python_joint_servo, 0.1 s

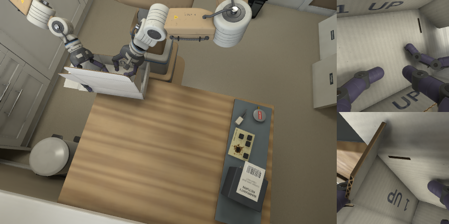R joints 54 49 -82 116 -20 -31 -44, 438 -118 865, 55 56 -62, -83 42 -37, 84, tips 0 -48 146, 0 52 146. L joints 87 14 -99 107 -51 -21 -99, 373 -27 890, 23 -49 -84, -14 -87 47, 22, tips 0 20 146, 0 -19 147. Torso joints 493. Base. Camera 703 215 1547, -28 -2 -96, -21 98 5
right.servo_j([0.951, 0.856, -1.434, 2.026, -0.355, -0.546, -0.761])
right.gripper.move(0.084)
right.move_thumb(0.000, -0.048, 0.146)
right.move_index(0.000, 0.052, 0.146)
left.servo_j([1.517, 0.239, -1.725, 1.868, -0.890, -0.364, -1.734])
left.gripper.move(0.022)
left.move_thumb(0.000, 0.020, 0.146)
left.move_index(0.000, -0.019, 0.147)
torso.move(0.493)
base.move(0.000, 0.000, 0.000)

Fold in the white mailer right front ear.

right.servo_j([0.927, 0.843, -1.454, 2.011, -0.317, -0.585, -0.838])
right.gripper.move(0.080)
right.move_thumb(0.000, -0.041, 0.147)
right.move_index(0.000, 0.055, 0.147)
left.servo_j([1.468, 0.240, -1.752, 1.838, -0.842, -0.394, -1.791])
left.gripper.move(0.023)
left.move_index(0.000, -0.018, 0.146)
